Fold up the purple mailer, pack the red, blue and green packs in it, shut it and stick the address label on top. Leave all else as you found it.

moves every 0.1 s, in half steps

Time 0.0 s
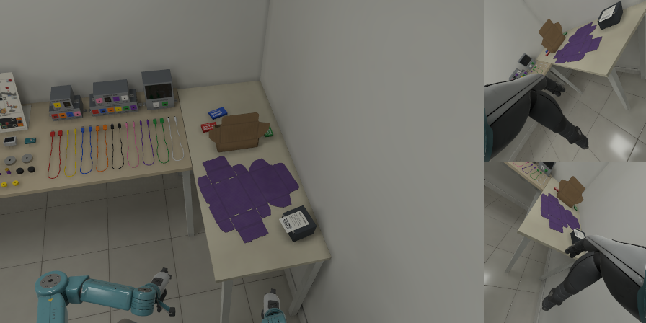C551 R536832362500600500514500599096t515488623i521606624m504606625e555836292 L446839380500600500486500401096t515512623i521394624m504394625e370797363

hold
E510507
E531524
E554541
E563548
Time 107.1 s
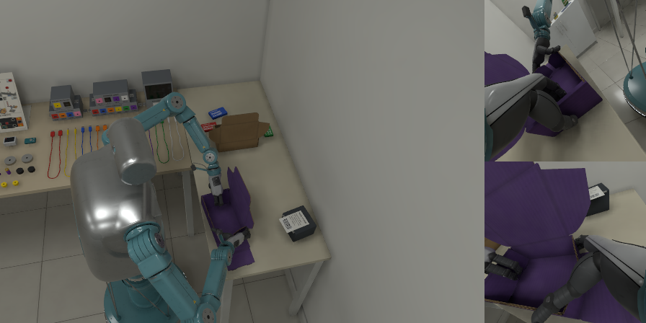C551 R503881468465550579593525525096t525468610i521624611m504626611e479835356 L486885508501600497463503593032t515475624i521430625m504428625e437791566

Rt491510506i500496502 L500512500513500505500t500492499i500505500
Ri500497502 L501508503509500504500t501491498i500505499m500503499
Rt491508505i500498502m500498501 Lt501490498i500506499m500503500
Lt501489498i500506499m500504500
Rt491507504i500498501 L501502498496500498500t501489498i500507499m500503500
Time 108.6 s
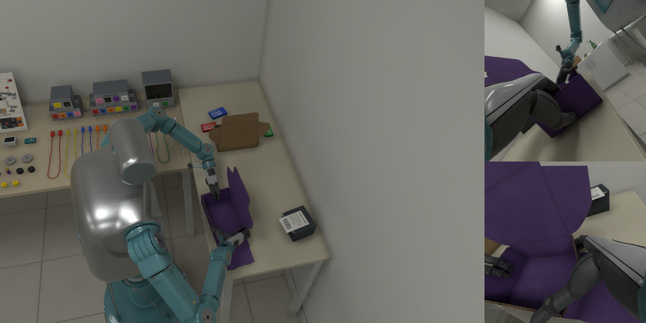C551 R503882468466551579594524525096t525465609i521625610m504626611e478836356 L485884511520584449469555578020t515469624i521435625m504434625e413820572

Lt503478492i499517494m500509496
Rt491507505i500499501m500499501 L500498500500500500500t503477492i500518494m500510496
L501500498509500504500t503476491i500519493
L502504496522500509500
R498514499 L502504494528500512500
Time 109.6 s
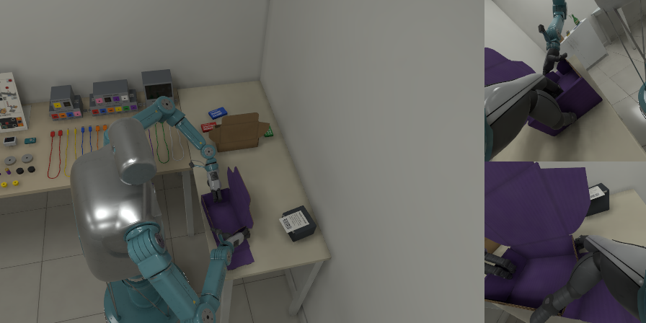C551 R503882468466551579594525525096t526466609i521626610m504626612e478836356 L485884510509597478464524590017t515470624i521438624m504437623e423805573

hold
Rm500499500
hold
Ri500499500 L498510506491500496500
L497506507474500489500
L496502509459500485500
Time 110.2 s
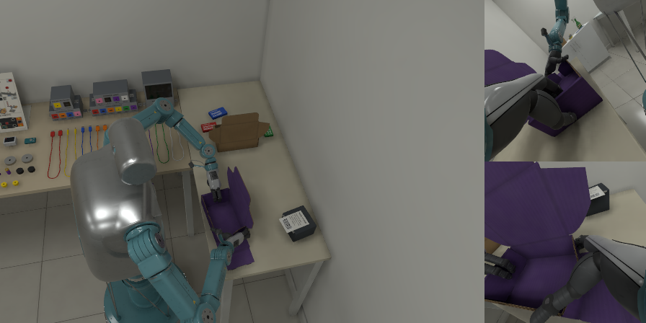C551 R503882468466551579594525525096t526466609i521626610m504626611e478836356 L485884510510596474465528589017t515470624i521438624m504437624e420809574

Ri500499501 L496498509453500483500
Rt490507505i500498502 L497496507461500484500
Rt490508505m500498501
L502496501493500495500t503477491i499518493m501511495
Rt490508505i500498501
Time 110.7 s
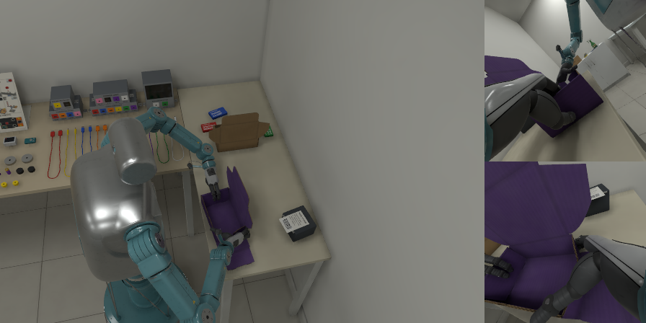C551 R503882468466551579594524525096t525465609i521625611m505626612e478836356 L485884511520584449469555578018t515468623i522435625m504434625e413821572

Rm499499501
Rt490507505
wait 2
Ri500499500m500499500
L501496498
L501494498
Ri500499501
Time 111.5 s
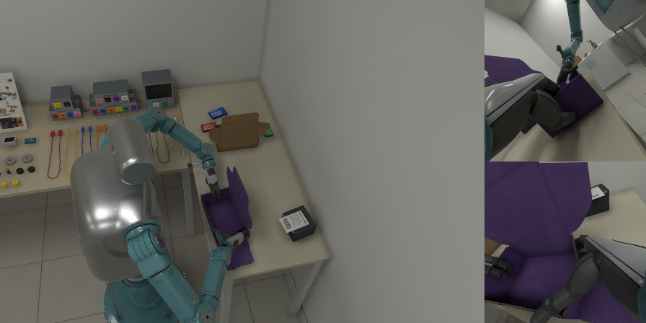C551 R503882468466551579594525525096t525465608i521625610m504626612e478836356 L485883511520584449469555578016t515468623i522437625m505436625e412820572

Rt491509506i500498502
Rm500498501
hold
Ri500498501
Rt490508506
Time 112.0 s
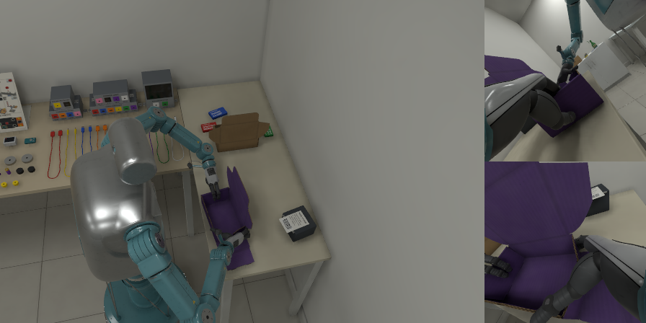C551 R503882468466551579594525525096t525465608i521625611m505626612e478836356 L485883511520584449469555578016t515467623i522437625m505436625e412820572

Rt490508505m499499500 L502502494507500505500
Ri500499500 L504504491523500512500t503478492i498516494m500510495
Ri500499501 L504506486539500516500
Rm500499501 L504508486544500518500
Rt491509506 L504512486546500519500t504476491i500512495m500507496e576412488
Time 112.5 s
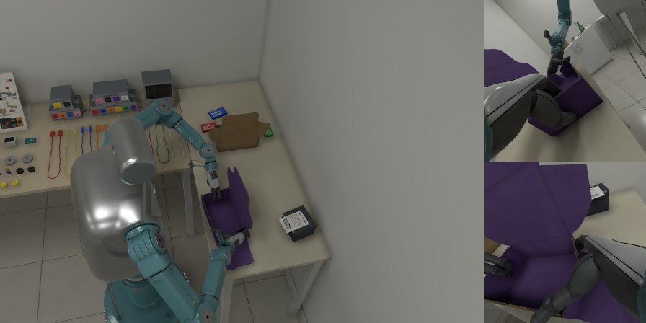C551 R503882468466551579594525524096t525465609i521626610m504626612e478836356 L485884510510596474464528589014t514469624i520441623m505440622e419810573

L504518486546500519500
Rt491508505 L501520487546502519500t505474490i500509497m500504498
L501522487548502520500
Rt490507504 L499522491539500516500
L499520497t504472490i500510497m500502502
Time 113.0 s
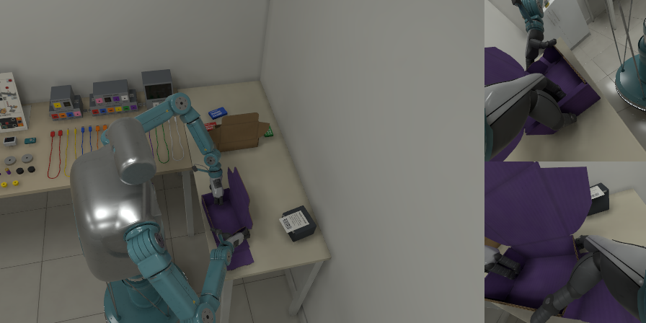C551 R503882468466551579594525525096t525466609i520626610m504626612e478835356 L486886509497600508463491593015t514472624i520442623m505441621e443785560

L495516502499500502500
L494512504484500496500
L493510506475500492500
L493508506470500490500
L495506507469500487500i499511496m500504498
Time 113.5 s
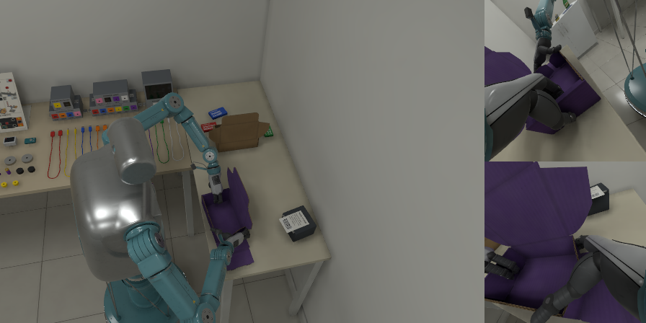C551 R503882468466551579594525524096t525466609i520625610m504626612e478835356 L486885510502600495463505593015t514470624i521441624m505439624e434794568

L495504507469500487500
L496502505470502488500t504475491i499513495m500505497
L496500505468502489500
L497498503474500489500t504479492i500513494m500505497
hold
